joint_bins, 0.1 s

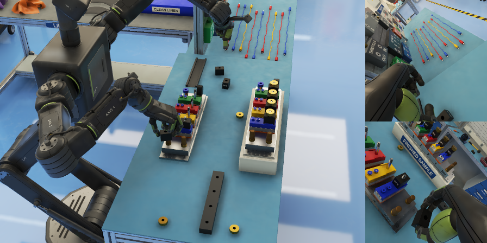R joints 102 68 -83 136 78 -75 52, 388 -193 121, 0 0 -100, 94 34 0, 31, tips 15 23 124, 23 69 125, 6 69 125, -10 42 56, -22 42 51. L joints 129 42 -134 90 86 -98 123, 509 387 131, 0 3 -100, -3 -100 -3, 24, tips 17 -20 106, 16 -74 107, 7 -44 74, -10 -40 66, -21 -39 60. Torso joints 335. Base. Camera 722 -1368 1122, -18 77 -62, 98 21 -3

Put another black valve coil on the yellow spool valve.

133 107 128 121 126 116 150 43 128 128 128 128 128 128 128 128 128 128 128 128 128 128 128 128 128 128 128 128 128 128 64 128 128 128 128 128 128 128 128 128 128 128 128 128 128 128 128 128 128 128
